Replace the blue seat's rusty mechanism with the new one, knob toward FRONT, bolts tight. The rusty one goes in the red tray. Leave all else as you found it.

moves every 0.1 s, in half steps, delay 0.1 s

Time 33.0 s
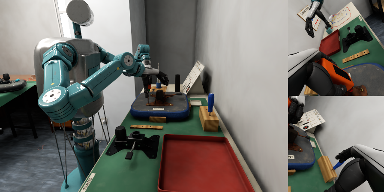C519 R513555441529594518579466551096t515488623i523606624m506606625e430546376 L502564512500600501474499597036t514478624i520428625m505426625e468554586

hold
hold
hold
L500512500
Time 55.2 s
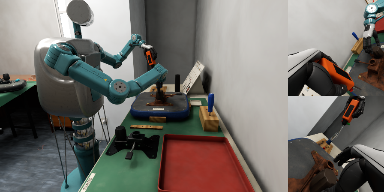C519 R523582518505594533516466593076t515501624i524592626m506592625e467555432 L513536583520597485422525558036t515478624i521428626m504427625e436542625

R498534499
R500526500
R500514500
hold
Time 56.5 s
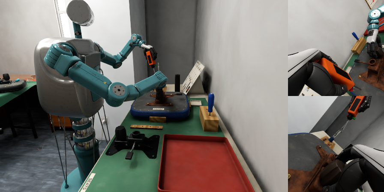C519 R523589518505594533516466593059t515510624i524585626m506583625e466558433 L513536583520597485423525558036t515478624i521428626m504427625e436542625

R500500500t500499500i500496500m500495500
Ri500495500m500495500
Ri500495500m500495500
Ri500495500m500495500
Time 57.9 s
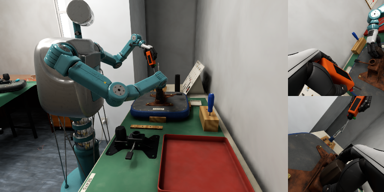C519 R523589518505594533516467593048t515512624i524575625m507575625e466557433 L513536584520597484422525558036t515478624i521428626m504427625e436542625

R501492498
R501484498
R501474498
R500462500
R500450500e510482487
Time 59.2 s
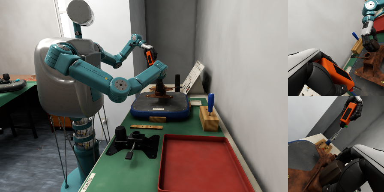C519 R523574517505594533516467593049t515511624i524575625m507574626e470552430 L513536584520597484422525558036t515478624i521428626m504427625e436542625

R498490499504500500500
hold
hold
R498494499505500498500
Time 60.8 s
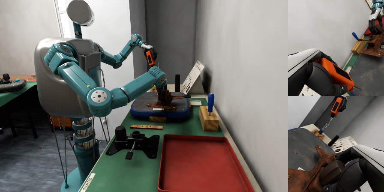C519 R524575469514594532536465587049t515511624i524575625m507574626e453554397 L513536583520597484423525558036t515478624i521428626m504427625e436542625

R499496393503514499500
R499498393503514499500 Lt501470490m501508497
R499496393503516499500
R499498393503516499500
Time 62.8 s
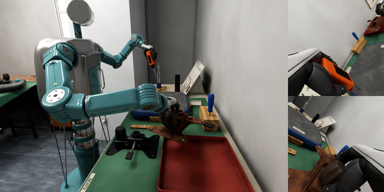C519 R525578406523594527560465572049t515511624i524575625m507574626e431546376 L513536583520597485422525558036t515478624i521428626m505426625e436542625

hold
hold
B499497502
Lt505470490m500508498 B497490506
B494482512
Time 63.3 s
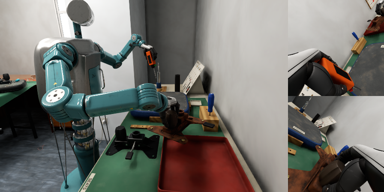C519 R526578406523594527559465573049t515511624i524575625m507574626e432546375 L511536583520597485422525557036t515478624i521428626m505426625e434542623

Rt502533493i499485497 B491473517
B489465522
B487459527
B486453531
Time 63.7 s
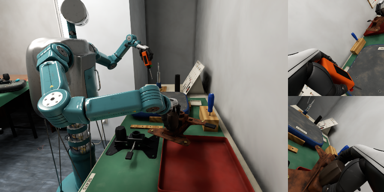C519 R527578400521594528553465577049t515511624i525575626m507575626e435546364 L499536575521597486418525551036t516478624i521428626m505426625e421542612

B484447535
B483442538
B482438540
B481435542
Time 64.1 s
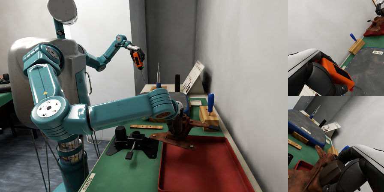C519 R529578392518594530545465582049t515511624i525575626m507575626e442546345 L484536563522597488413525543036t516478624i521428626m505427625e400542589

B481434543
B481434544
B481434544
B481435543
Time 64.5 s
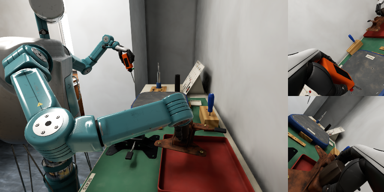C519 R533578382513594532534465587049t515511624i525575626m507575626e454546324 L466536546524597491408525531036t516478624i521428626m505427625e379542561

B481437540
B482441538
B484446536
B486451532
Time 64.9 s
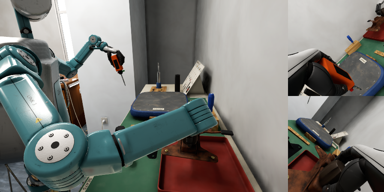C519 R539578373509594534522465591049t515511624i525575626m507575626e466546307 L450536527525597495405525518036t516478624i521428626m505427625e364542533

B487457528
B489464524
B491472519
B493480513
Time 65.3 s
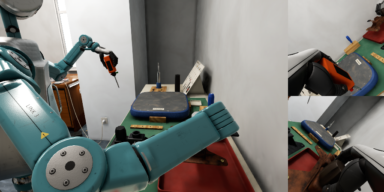C519 R542578368507594535516465592049t515511624i525575626m507575626e475546297 L444536516525597496404525512036t516478624i521428626m505427625e356542515

B496488508
hold
hold
hold
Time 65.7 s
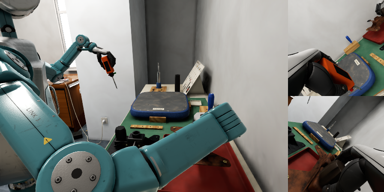C519 R543578368507594535515465592049t515511624i525575626m507575626e476546295 L443536515525597497404525511036t516478624i521428626m505427625e355542511

hold
Rt503533493i497484497m499483494
hold
hold
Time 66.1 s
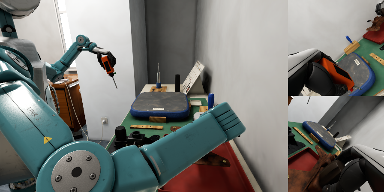C519 R542578368507594535515465592049t515511624i524575626m506574626e476546295 L443536515525597497404525511036t516478624i521428626m505427625e355542511

hold
hold
Lt502470490
hold
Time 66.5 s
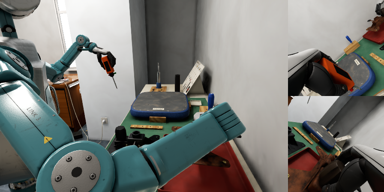C519 R542578368507594535515465592049t516511624i523575626m506574626e476546295 L443536515525597497404525511036t516478624i521428626m505427625e355542511

hold
hold
R499514497503498497500
R499536497504498495500
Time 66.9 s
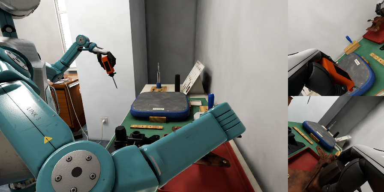C519 R543579368507593535515464592049t516511624i523575626m506574626e476546295 L443536515525597497404525511036t515478624i521428626m505426625e355542511

R500556496506498496500
R502558496506498496500
R499554497503498497500
R498544499t501533493
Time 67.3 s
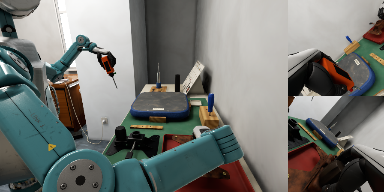C519 R543594368508593536512463592049t516510624i523574626m506574626e475552299 L443536515525597497404525511036t515478624i521428626m505426625e355542511

R498532499
R498524499
R498508499
R498498499
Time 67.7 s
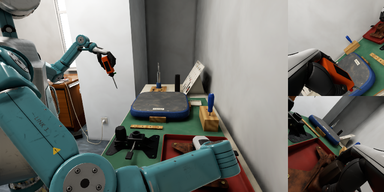C519 R543600368508593536512463592049t516510624i523574626m506574626e474555301 L443536515525597497404525511036t515478624i521428626m505426625e355542511

hold
hold
hold
R498496499t500533493i499485496
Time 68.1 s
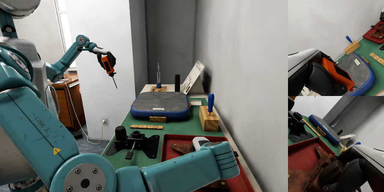C519 R543600368508593536512463592049t516510624i523574626m506574626e474555301 L443536515525597497404525511036t515478624i521428626m505426625e355542511

R499500497
R499502497
R498502499
R498502499
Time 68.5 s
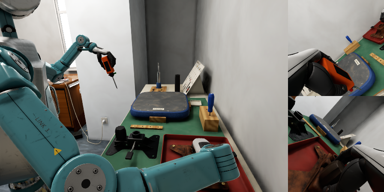C519 R543601368508593536512463592049t513510624i524574626m506574626e474556302 L443536515525597497404525511036t515478624i521428626m505426625e355542511

R500502500
R500500500
R498500499
R498502499
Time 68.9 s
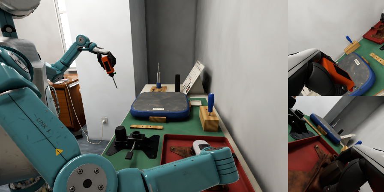C519 R543603368509593536512463592049t513510624i524574626m506574626e474556302 L443536515525597497404525511036t515478624i521428626m505426625e355542511

R498506499
R498492499
Rt504533493
hold
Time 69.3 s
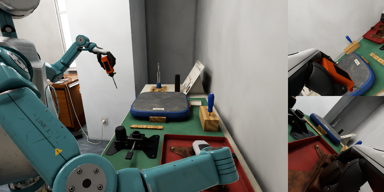C519 R543603368508593536512464592048t514511624i524574626m506574626e474556302 L443536515525597497404525511036t515478624i521428626m505426625e355542511

hold
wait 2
R499500502500500500500t503527496i498488498m500487495
Rt501510499i499495499m500495498
Rt500499500i500501500m500501500
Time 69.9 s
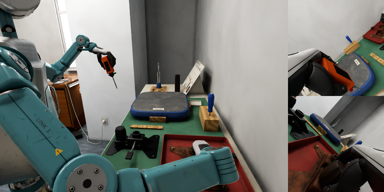C519 R543603368508593535512464593049t514510624i524574626m506574626e474556303 L442536515525597497404525511036t515478624i521428626m505426625e355542511

R498500499t500499500i500501500m500501500
Rt500499500i500502500m500502500
Rt500499500i500503500m500502500
Rt500497500i500506500m500506500
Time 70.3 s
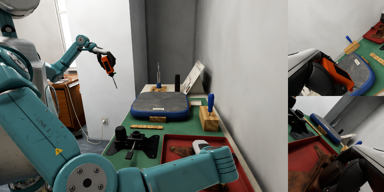C519 R543603368508593536512463592054t514507624i524576626m506576626e474556303 L442536515525597497404525511036t515478624i521428626m505426625e355542511

Rt501493500i500512500m500512500
Rt501493500i500513500m500513499
Rt501497500
Rt501501500i500503499
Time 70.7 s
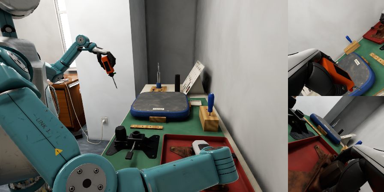C519 R543603368508593536512463592073t514501624i524589626m506589626e474557303 L442536515525597497404525511036t515478624i521428626m505426625e355542511

hold
Lt504470490
Rt500501500
hold
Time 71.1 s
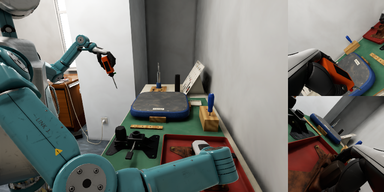C519 R543603368508593536512463592074t515502624i524590625m506591625e474557303 L442536515525597497404525511036t516478624i521428626m505426625e355542511

hold
R500492500 L512500483500502500500
R500482500 L524502465500504500500
R501476498 L536504448502508501500
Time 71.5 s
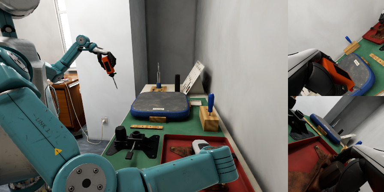C519 R543601368508593536512463592073t515502624i524590625m506591625e474556302 L445537511525597496404525512036t516478624i521428626m505426625e357543512

R500474500 L543508436501510503500
R500472500 L552510422501510503500
R500468500 L560510413500512500500
R498462499500502500500 L564510408500512500500
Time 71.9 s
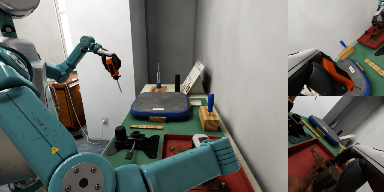C519 R543595368508593536512464592073t515502624i524590625m506591625e474554300 L456539496523597495405523520036t516478624i521428626m505426625e368544511

R497458501500504500500 L564510408499512502500
R497454503500506500500 L563510407501512503500
R493450506502510501500 L563512407502514501500e589516467
R490448509501514503500 L564512408500514500500
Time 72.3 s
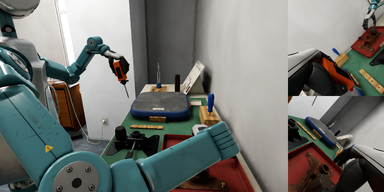C519 R542584369510593535518463591073t515502624i524590625m506591625e474550295 L471542474520598494407521530036t516478624i521427626m505426625e387547507

R487450510499518502500 L564512408499512502500
R486452511499518502500 L564510408501512503500
R486454511501518503500 L563510407502512501500
R486454511501518503500e496466474 L563510407500514500500
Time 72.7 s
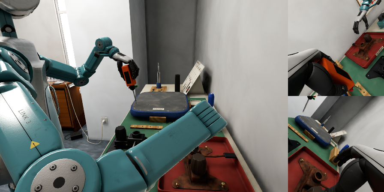C519 R540575371513593533529465589073t515502624i524590625m506591625e472545289 L483545457518598493409519538036t516478624i521427626m505426625e405548497

R486456511502518501500e498464475 L564512410500514500500
R489458510500518500500 L563512412500512500500
R489462510499516502500 L560510413500512500500
R492466509501514503500 L554508423500510500500e549474458
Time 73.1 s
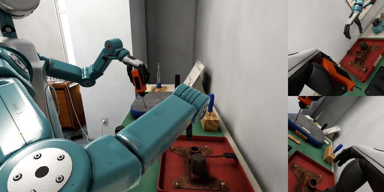C519 R537566373516594531542465584073t515502624i524590625m506591625e472538285 L498548436516598491414518547036t516478624i521427626m505426625e419546485

R492472508501510503500 L542506440500508500500e536470472
R494482504500506500500 L525502467500504500500
L509500489
hold
